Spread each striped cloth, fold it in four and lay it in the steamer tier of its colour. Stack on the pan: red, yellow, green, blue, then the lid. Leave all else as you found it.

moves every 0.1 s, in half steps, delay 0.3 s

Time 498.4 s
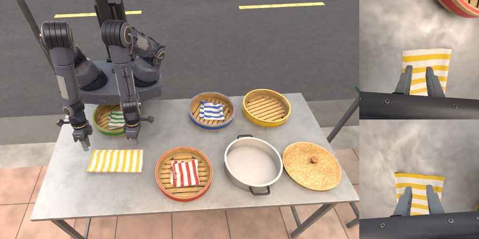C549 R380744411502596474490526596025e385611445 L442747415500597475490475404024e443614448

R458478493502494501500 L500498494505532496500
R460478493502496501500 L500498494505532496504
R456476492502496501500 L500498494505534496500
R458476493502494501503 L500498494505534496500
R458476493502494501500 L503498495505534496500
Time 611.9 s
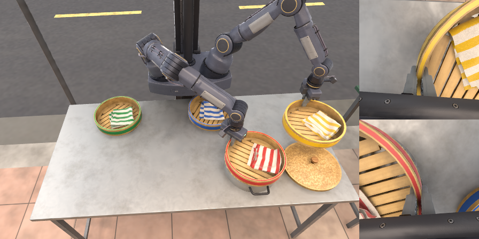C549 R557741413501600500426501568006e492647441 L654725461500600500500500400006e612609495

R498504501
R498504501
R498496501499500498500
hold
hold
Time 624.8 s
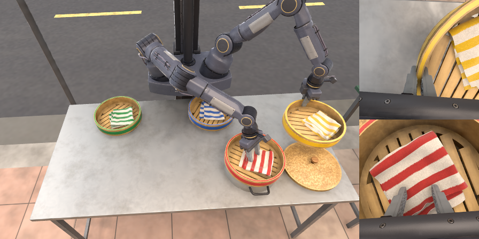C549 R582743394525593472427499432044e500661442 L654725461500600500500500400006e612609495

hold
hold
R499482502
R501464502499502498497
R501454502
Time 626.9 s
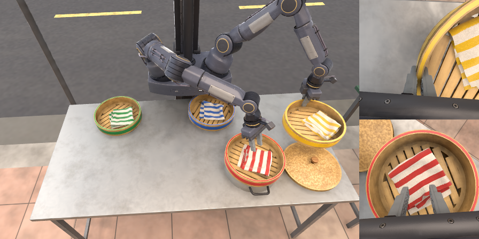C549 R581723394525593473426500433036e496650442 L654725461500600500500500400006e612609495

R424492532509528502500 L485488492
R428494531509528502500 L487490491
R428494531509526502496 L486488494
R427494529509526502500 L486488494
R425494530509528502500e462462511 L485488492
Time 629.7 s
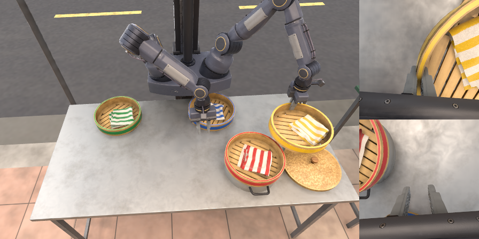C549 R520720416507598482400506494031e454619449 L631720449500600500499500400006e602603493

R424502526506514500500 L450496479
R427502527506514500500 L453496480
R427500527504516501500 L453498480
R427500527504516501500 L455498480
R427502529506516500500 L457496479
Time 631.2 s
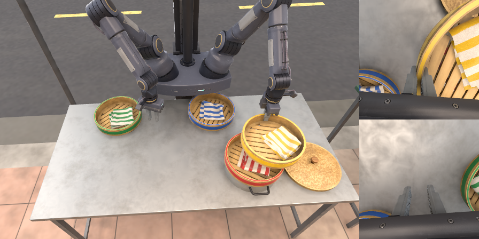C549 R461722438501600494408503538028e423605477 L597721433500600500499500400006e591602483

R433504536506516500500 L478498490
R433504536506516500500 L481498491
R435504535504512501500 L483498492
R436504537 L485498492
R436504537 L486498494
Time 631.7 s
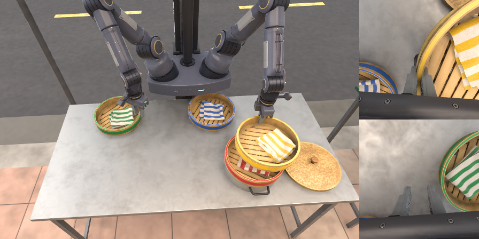C549 R443723447500600499415501552028e419602488 L591721430500600500499500400006e588602481

R438506537 L486498494
R436508539 L488500493
R436510539 L488502493
R439512541 L488502495
R438512543 L488502495
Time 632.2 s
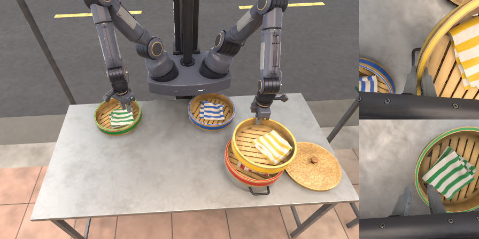C549 R425725457500600500416500554028e417600498 L587721428500600500499500400006e587603479

R438512543 L488502495e501506489
R439514543 L488504495e501506489
R440516544 L490504495e497506490
R439516549 L493502496e496506493
R439516547 L493502498e496504493
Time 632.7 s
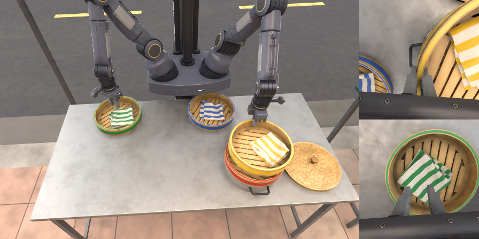C549 R408729469500600500416500554028e414600503 L583723426500600500499500400006e586604476

R441516548 L493504498e496506493
R441518548 L495506497e498506492
R443518548 L497504497e498506492
R444518550e471520529 L498504499e498504494
R442518550e470524540 L498504501e498504494
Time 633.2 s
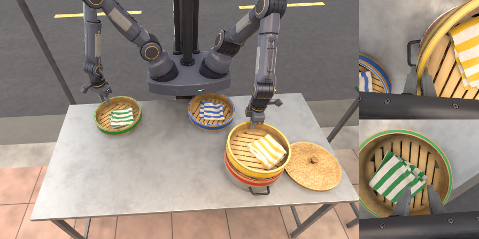C549 R391734481500600500416500554028e408604507 L581725425500600500499500400006e585605474

R457512539 L501502502e499504496
R481506520 Le499502498
hold
hold
L501498502
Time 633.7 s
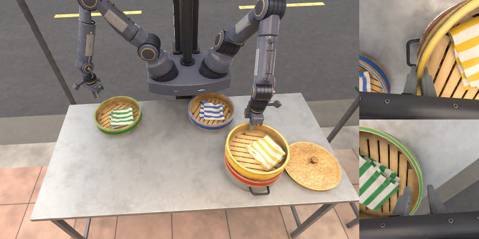C549 R379738492500600500416500554028e402609515 L581726424500600500499500400006e584606473

hold
hold
R504498501
hold
hold
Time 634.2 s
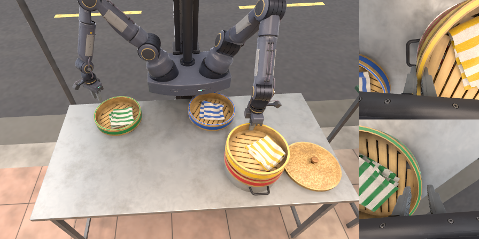C549 R379739492500600500416500554028e402609514 L581726424500600500499500400006e584606473

R501500502
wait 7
L502500501
L504502501
L504502501
L504502501498498499500
L502502501
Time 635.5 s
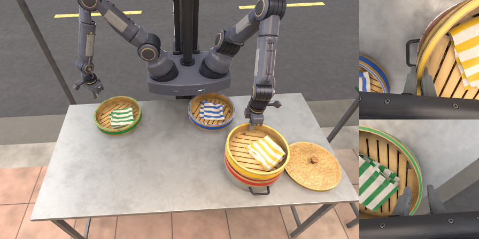C549 R380739491500600500416500554028e402608514 L581727424500600500499500400006e585606472

L500502500
L502504499
L502504499
L501502502
L501502502
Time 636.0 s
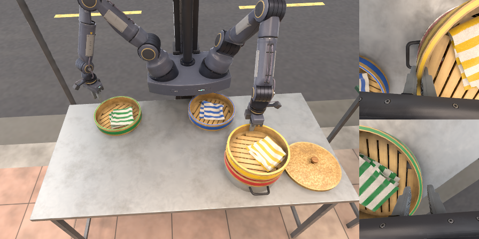C549 R380739491500600500416500554028e402608514 L581728424501600500500500400006e584607471

L501504502
L502504501
L502502501
L500502500
L500504500
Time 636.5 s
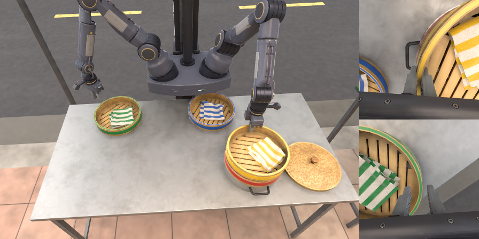C549 R380739491500600500416500554028e402608514 L581730424500600500500500400006e584608470

L500504500
L501504502
L501506502
L501498502
hold
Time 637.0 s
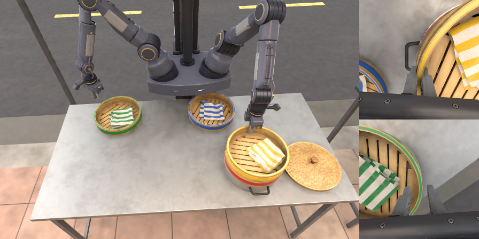C549 R380739492500600500416500554028e402608514 L581731424500600500500500400006e584608469

hold
hold
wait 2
L502500501500500500522
hold
hold
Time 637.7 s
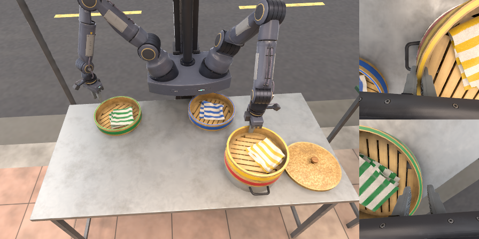C549 R380739491500600500416500554028e402608514 L581731424500600500500500400006e584608469

hold
L501498502
hold
hold
hold
hold
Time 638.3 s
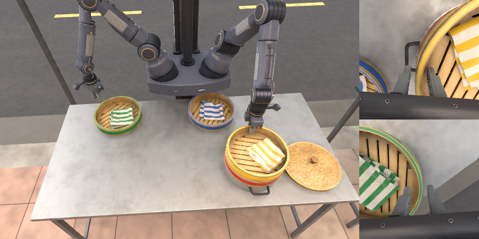C549 R380739491500600500416500554028e402608514 L581731424501600500500500400028e584608469

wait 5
L504500501
hold
L503500503
hold
hold
L501468502
L501440502501502502500
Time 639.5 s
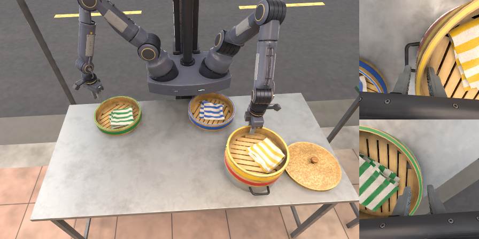C549 R380739491500600500416500554028e402608514 L582731424501600500500500400028e584608469

L501436502
L502444501
L501458502
L502470499500500500504
L505482488
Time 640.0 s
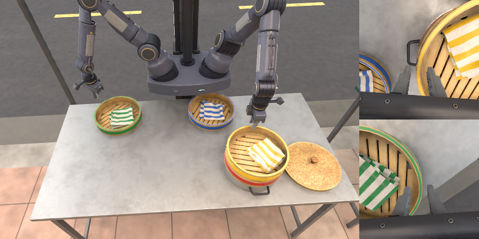C549 R380739492500600500416500554028e402608514 L582720424500600500499500400028e585604476

L508492477500500500508
L514498461
L517498445500500500512
L518498441
L519498443
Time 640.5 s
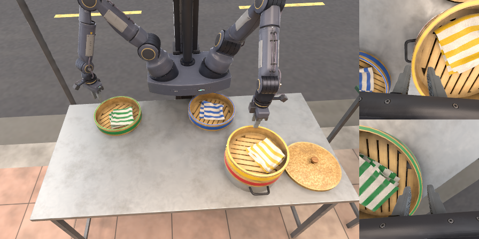C549 R380739491500600500416500554028e402608514 L583714419500600500499500400036e585603477

L519500444
L518504447
L520508448
L519510451500500500504
L516512462
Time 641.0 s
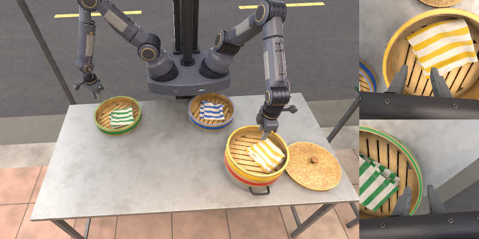C549 R380739491500600500416500554028e402608514 L588714402500600501499501400040e585611467

L512516476
L507524488
L501534498
L501546502
L501550504
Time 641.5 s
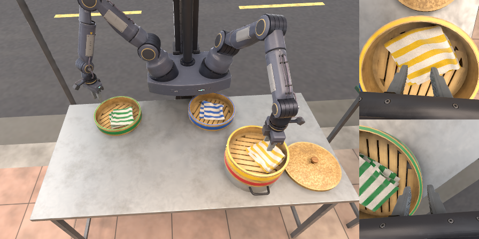C549 R380739491500600500416500554028e402608514 L592719393500600501499501400044e585619459

L502532501
L502508501
L501498502
hold
hold
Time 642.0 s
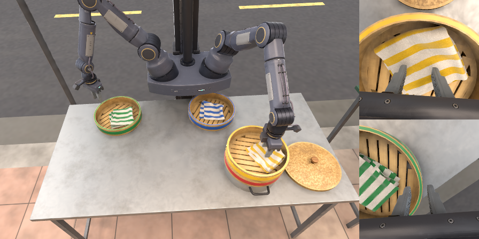C549 R380739491500600500416500554028e402608514 L592728393500600501499501400044e586623456

L501502502
L501504502
L501506502
L501506502498500501500
L502506501
L503504503
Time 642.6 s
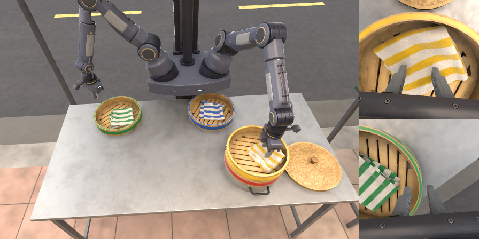C549 R380739491500600500416500554028e402608514 L591729393500600501499501400044e585624455

L501504502
L501504502
L501506502
L501506504
L501506504
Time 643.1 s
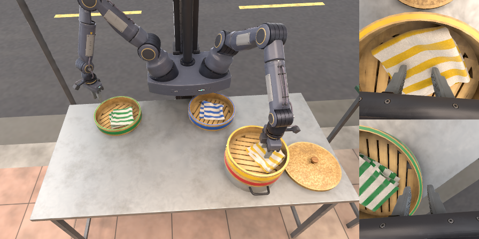C549 R380739491500600500416500554028e402608514 L592731393500600500499500400044e586624455

L501506502
L501506502e506506498
L501498502
hold
hold
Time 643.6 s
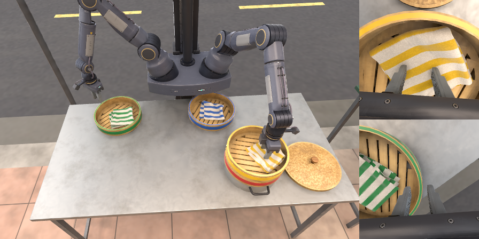C549 R380739492500600500416500554028e402608514 L592732393500600500499500400044e586625455

L501500502
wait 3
L499500502
L494500502
L490500501
L488500501
L488500501
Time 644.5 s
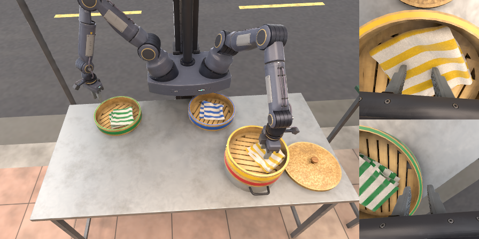C549 R380739491500600500416500554028e402608514 L591732393500600500499500400044e586625455

L490500501
L490500501
L490500501
L490500501
L490500501
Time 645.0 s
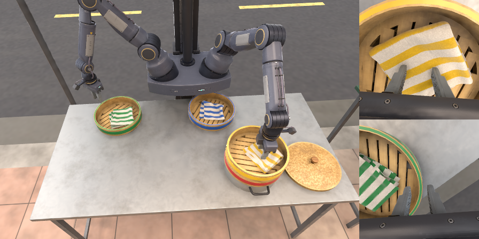C549 R380739491500600500416500554028e402608514 L588732393500600500499500400044e585625454

L490500501
L490500501
L490500501
L488500501
L490500501
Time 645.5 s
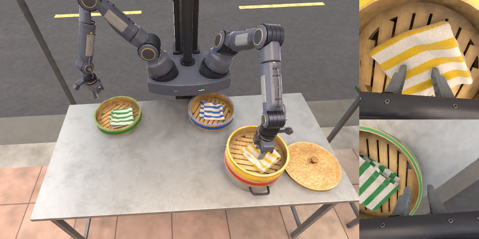C549 R380739491500600500416500554028e402608514 L585732393500600500499500400044e583624454

L490500501
L490500503
L494500502
hold
hold
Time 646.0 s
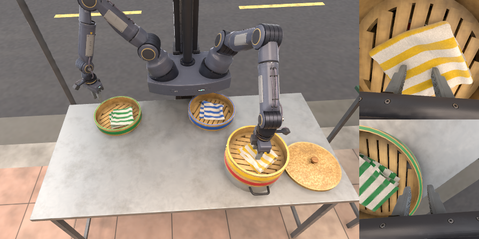C549 R380739491500600500416500554028e402608514 L582732393500600500499500400044e581624454

L501482502499498498500
L499464502
L501456502
L503458503
L501460502
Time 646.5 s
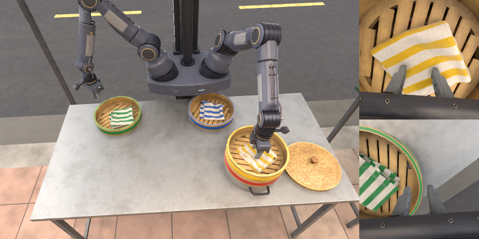C549 R380739491500600500416500554028e402608514 L581728393501600500499500400044e580622455

L501458502
L502458501
L502458501
L501460502
L501464502
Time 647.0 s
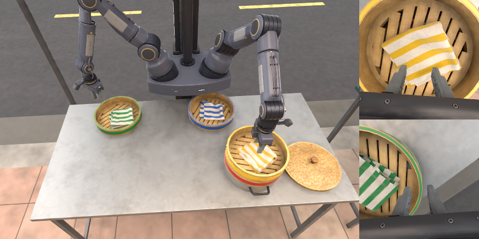C549 R379739491500600500416500554028e402608514 L581717393501600500500500400044e580616459

L501478502
L501492502
hold
hold
R501502502 L531498506498512499500
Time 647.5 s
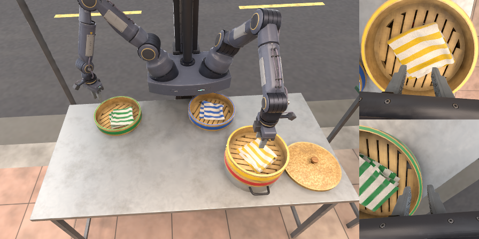C549 R379739492500600500416500554028e402608514 L581710393501600500499500400044e580614462

R501504502 L559498508496522495503
R501506504 L570498511496526495500
R501508504 L567498510498526494500
R501510502 L567498510498526494500
R501510502 L565498508496526495500
R501512502 L567498510496526495500
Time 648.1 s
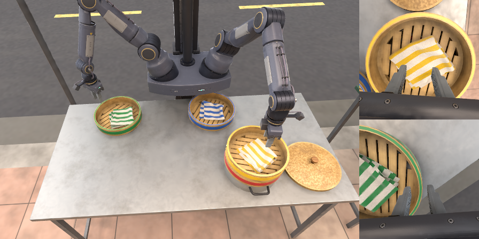C549 R379740492500600500416500554028e401610514 L593710394504600498483498401047e586613464

R501514504 L565498510498526492500
R501514502 L565498510498526492500
R501514502 L565498508496526495503
R501516502 L567500508496526495500
R501516502 L563500509496526495505
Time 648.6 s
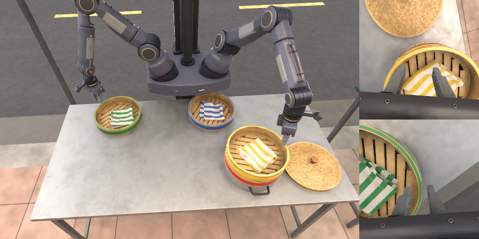C549 R379744492500600500416500554028e398612513 L610710396508599494460498409047e593614468

R501518502 L564502511498526492500
R502520501 L565504510498524492504
R501522502 L564508511496524495500
R501524502 L562512511496526495503
R501526502 L564516511496526493500
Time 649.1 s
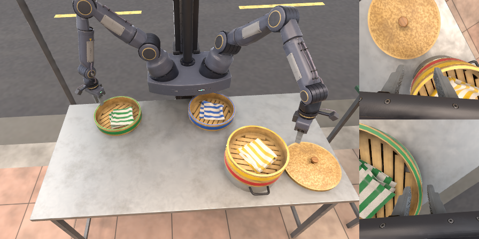C549 R379749492500600500416500554028e395616511 L628710398512599489438499422055e601616471

R500526500 L562518511496526493500
R498528501 L562520513496526493500
R501528502 L558518512498524494500
R501516502 L535510506499514496500
L511502503499504498503
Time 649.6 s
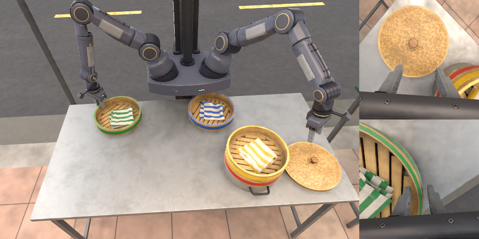C549 R379756492500600500416500554028e391622508 L645714401514597483421500439058e609620474

hold
L499498502500500500500
hold
hold
hold
